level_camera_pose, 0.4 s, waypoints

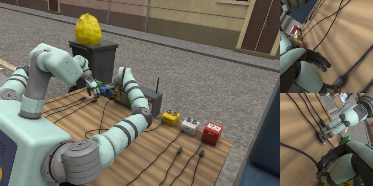R -107 521 1012, 12 98 17, -83 0 56, 9, tips 12 27 104, 21 46 105, 6 51 104. L -221 529 1036, 7 99 9, -82 0 57, 39, tips 12 -14 104, 20 -65 105, 5 -65 105. Base. Camera 575, 4 42 91, 99 -10 0
R473630503512598517417500556009t500500500i500500500m500500500 L445632509507599509418500557039t500500500i500500500m500500500 B500500500

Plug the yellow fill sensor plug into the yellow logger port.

R474630503513598518418501557000t504514495i498492497m500495498 L445632509507599510418500557039
